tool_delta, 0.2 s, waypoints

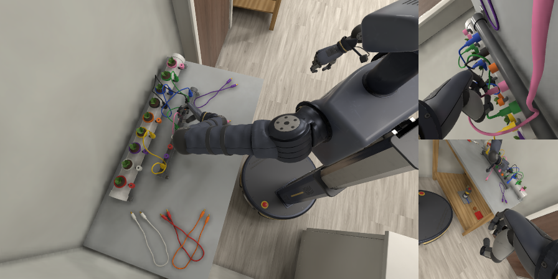R 476 966 676, 0 100 0, -98 0 -21, 12, tips 18 28 107, 18 66 108, 6 44 74, -10 41 66, -21 39 60. L -213 1008 475, -96 17 -21, 22 2 -98, 0, tips 16 -38 105, 19 -53 107, 6 -45 62, -10 -43 56, -22 -41 51. Base. Camera 1106, -5 94 33, 100 5 0

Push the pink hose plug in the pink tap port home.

R498503500500500500499t500500500i500500500m500500500r500500500l500500500 L516504506500501503500t504483490i504517489m500501501r500500500l501501501 B500500500
